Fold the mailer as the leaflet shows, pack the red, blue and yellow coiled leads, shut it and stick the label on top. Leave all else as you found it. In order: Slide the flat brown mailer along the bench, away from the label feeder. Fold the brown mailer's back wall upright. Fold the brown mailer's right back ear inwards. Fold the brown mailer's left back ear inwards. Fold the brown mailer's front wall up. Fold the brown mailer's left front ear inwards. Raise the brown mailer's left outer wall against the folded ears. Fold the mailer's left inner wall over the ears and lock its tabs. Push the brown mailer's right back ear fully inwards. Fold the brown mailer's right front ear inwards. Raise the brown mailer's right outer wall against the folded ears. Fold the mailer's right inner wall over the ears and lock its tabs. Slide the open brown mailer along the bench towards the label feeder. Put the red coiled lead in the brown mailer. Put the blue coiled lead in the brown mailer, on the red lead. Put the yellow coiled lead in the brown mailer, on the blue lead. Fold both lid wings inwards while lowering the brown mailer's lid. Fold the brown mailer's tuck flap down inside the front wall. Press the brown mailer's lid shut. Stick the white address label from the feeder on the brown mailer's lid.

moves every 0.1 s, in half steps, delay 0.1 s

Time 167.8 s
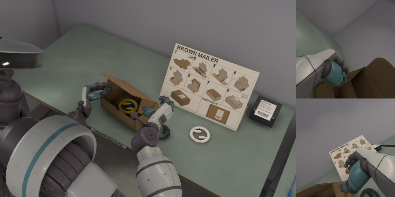C546 R515766500472547584588478542056t522520653i530596654m506596655e539764334 L458786541583504555555494417000t524453653i532436653m506434654e340804422

R512452522476474478500
R510454522476474478500
R503454525476474478500
R491456534476474478500
R473460544476476478500
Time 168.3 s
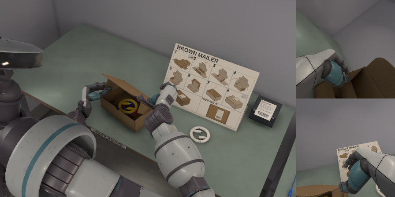C546 R517756504467568565572474564056t522520653i530596654m506596655e558740345 L458786541583504555555494417000t524453653i532436653m506434654e340804422

R457464551476476478500
R451464552476474478500 Lt504462481i497518491
R453464553476474478500e514470614
R450466554476476478500e509468618
R441478558478478479500
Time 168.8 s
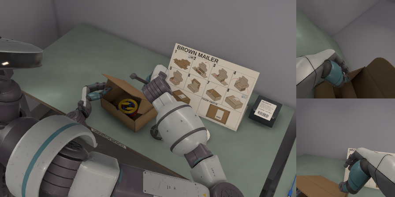C546 R509748514469584545553476581056t522520653i530596654m506596655e564732369 L458786541583504555555494417000t524453653i532436653m506434654e340804422

R422494562481480481500
R407508567482480484500
R399512569483482485500e461498640
R420510554487486487500
R457506528
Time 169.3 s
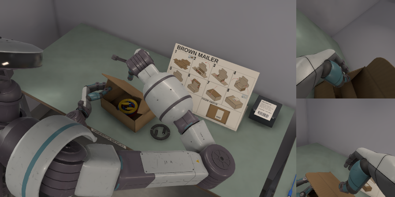C546 R489746529478595522532486594056t522520653i530596654m506596655e559730403 L458786541583504555555494417000t524453653i532436653m506434654e340804422

hold
R504498498
hold
hold
R492508483500516500500
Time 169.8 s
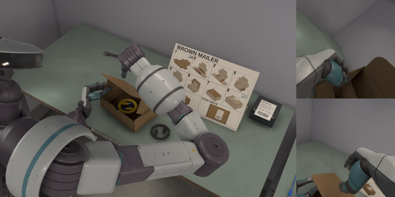C546 R484747533481596519529487595056t522520653i530596654m506596655e556729410 L458786541583504555555494417000t524452653i532436653m506434654e340804422

R483514463500532500500 Lt503462482i496519491m501517491
R475522454503536499500
R475524456507530497500 Li495520490
R476524462518522490500e489532491 Li492521489m501516491
R479522466528514485500 Li494520489
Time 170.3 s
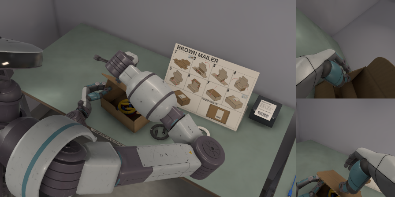C546 R480750526486596525548485587056t522520653i530596654m506596655e554735410 L458787541583504555555493417000t525453653i535436653m507434654e340804422

R481522470533510481500 Lt504462481i499516492m498514492
R484524473536510480500 Li500515493m495511495
R484526476536512480500t499497501e482548472 Lm497513494
R487530480536510480500e482548472 Lt508462481m500516491
R493546489526506485500t498495501e485542472
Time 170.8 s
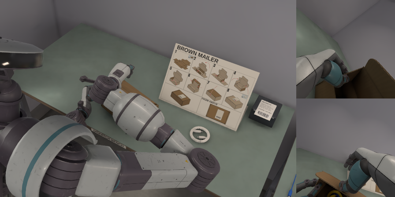C546 R477754519503586550552455573052t522523653i530596654m506596655e551745404 L458787541583504555555494417000t521452653i529435653m507433655e340804422

R499566497514504492500t498494500e487538471
R512572512t498492500e491526473 Lm505519489
R518568520t498492500e495516478
R516548517t499492501e498510485
Rt499494501 Lm502517490
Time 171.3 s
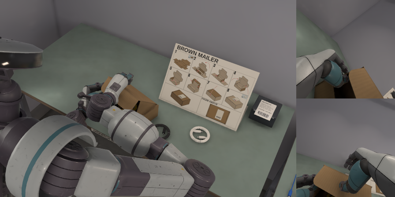C546 R477766520511579560551444565055t521521653i530596654m506596655e548752398 L458786541583504555555494417000t520452653i530436653m505434654e340804422

Rt499497500
Rt499500500 Li499517492m499515492
Lm495511495
Rt499502500 Lt508461481i499516492m496513494
R499496497t499503500 L497500501t505480493i501508497m500507497
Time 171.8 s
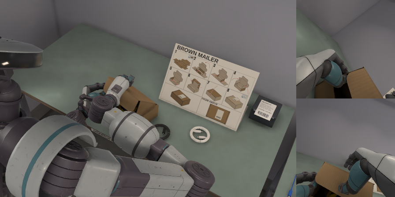C546 R478769521511579560551444565061t521515654i530596654m506596655e548753397 L458786541583504555555494417000t519452653i528436653m507434654e340804422

R492482490t499504499 L496496502t502500500i502500500m503501499
R488476488t499504499 L496494502t502501500m503500500
R493484493t499505499 Li500499500m502499500
R498496499 Lt501499499i500499500
Rt499503500 Lt501499500i500498500m501498500
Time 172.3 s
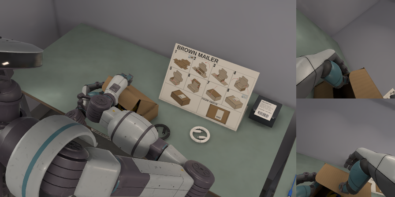C546 R476765519511579560551444565057t521518653i530596654m506596655e548753398 L458785541583504555555493417002t520456653i529435653m509433654e339804423

Lt501503499i500495500m501495500
Lt501507500i500490501m499491500
Rt500502500 L483502485t501512499i500487501m498488500
L455504458t501511500i500486501m498487500
L428500468498498503500t500509500i500489500m497490500e432484462
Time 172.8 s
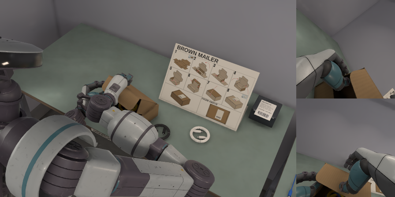C546 R476765519511579560551444565055t521520653i530596654m506596655e548753398 L457785541584504555555493417018t521463653i529424654m509423654e338803422

L417486517498498511500e419480521
L438480563498504515500t500502500i500497500e419474589
L477486575494516517500
Rt499499501 L514490565492528521500
L531492557491534523500e429436665
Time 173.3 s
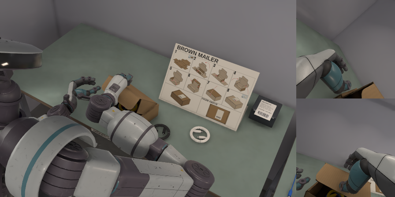C546 R476765519511579560551444565054t521522653i530596654m506596655e548753398 L443783545585513552552496415037t521471653i529414654m506414654e320798431

L534492552493536524500e433420673
Rt500498500 L536492553494536522500e443408672
L536494555491538523500e454398666
L538492556491538523500e467388660
Rt500498500 L536492555491538523500e483388645
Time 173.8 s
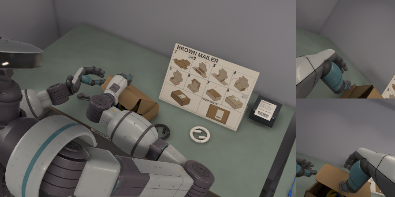C546 R476765519511579560551444565054t521521654i530596654m506596655e548753398 L452782557592531524526497403037t521471653i529414654m506414654e306780470

Rt500498500 L537494554491536523500e499400624
L546500552492538521500e523418608
L562510552493540519500e547434599
L576520552493540519500e570446592
Rt500498499 L585520553494540517500e590458583
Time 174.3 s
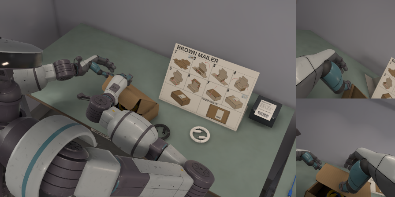C546 R476765519511579560551444565056t521520654i530596654m506596655e548753398 L462783569588547492495493400037t521471653i529413654m506413654e309758500

L587522549496540518500e605474570
L587524549497540517500e619484559
L590524530495538516500e619486550
L591522502496534514500
Rt500500501 L591524467497528512500
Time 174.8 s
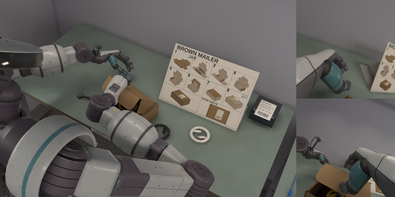C546 R476765519511579560551443565057t522519652i530596654m506596655e548753398 L483789579573558463464486408037t521471653i529413654m506413654e334751517

L592524442498524511500
L592524427498522511500
L592526420499522509500e581502505
Rt499500500 L573520439500518507500e563498504
L539512468e534498502
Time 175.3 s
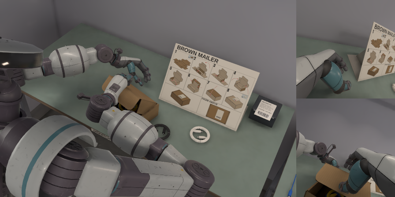C546 R476765519511579560551444565056t522519653i530596654m506596655e548753398 L505795565557562447446479418037t521471653i529413654m506413654e357752520

Le510502499
L497498501
hold
hold
L494502491
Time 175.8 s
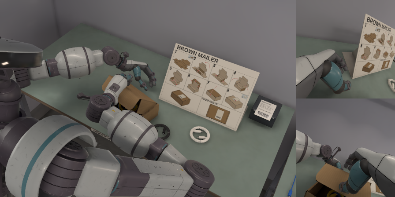C546 R476765519511579560551444565056t521519653i530596654m506596655e548753398 L509797561554564445443479421037t521471653i529413654m506413654e361752520

L484500483
Rt499501500 L479500477
R500502500501500498500 L480498478
R501512498511504493500 L489502484
R502522497522508488500e486526489 L495502492
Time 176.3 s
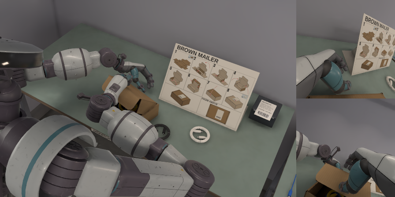C546 R476765519511579560551443565056t521520653i530596654m506596655e548753398 L506797557554564445443479420037t521471653i529413654m506413654e356753519

R502530497527510486500
R503528499525508487500 Lt500501501
R504524505507502497500
R509518512487496506500
R513512520474492515500e519470512 Lt499502500
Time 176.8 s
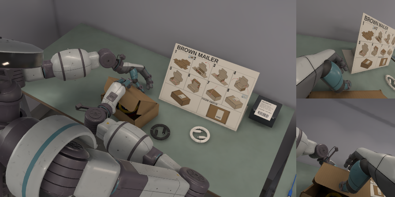C546 R477770519521567571549430552055t521521653i530596654m506596655e544759395 L505797556554563444443479421036t522470653i529413654m506413654e356753519

R513514520469492516500t500499500e521466515 Lt499502500
R512514522469492516500e521466515
R512516519472492515500e516468512
R509524515478492512500t499499500e512478507 Lt499502500
R507534511485494509500e506492501
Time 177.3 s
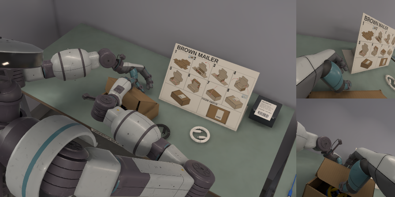C546 R479775523507585553553452570056t522520653i530596654m506596655e548752398 L505797556554563444443478421037t522470653i529413654m506413654e356753519

R501538506t499500500e498506496
R502530501500500500500e495510492 Lt498502500
R497524498500500500500
R495520497495498504500 Lt498502500
R494516499490498505500t500508499i500497500m500496499
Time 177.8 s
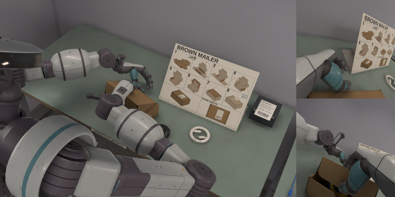C546 R480781523502588548553459574059t522517653i530596654m506597655e549752397 L505797556554563444443478421037t522471653i529413654m506413654e356753519

R496516500489496507500i500496500
R494516499 Lt498503500
R495514497
R495512497
hold
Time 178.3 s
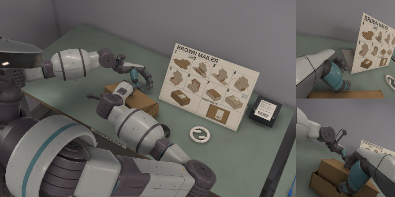C546 R479784522499591542553465577057t522518653i530593654m506599654e549752397 L505797556554563444443478421037t522471653i529413654m506413654e356753519

hold
hold
Re485522493
Re471548482
Re457568471
Re442586464
